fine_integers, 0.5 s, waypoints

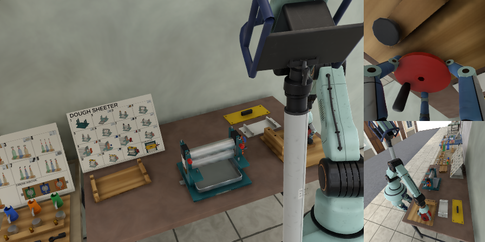R 472 -258 31, 10 -8 -99, 91 42 5, 84, tips 0 -57 146, 29 19 144, -50 30 147. Base. Camera -491 597 978, 80 -21 -57, -31 -95 -10
47152,-25784,3126,16247,25391,-251,8393,0,-5655,14605,2945,1869,14398,-5011,3010,14659,0,0,0

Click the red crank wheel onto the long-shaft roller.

47146,-25753,3389,16290,25421,-161,13337,0,-7830,14448,5774,3485,14388,-6532,3885,14571,-1,4,0
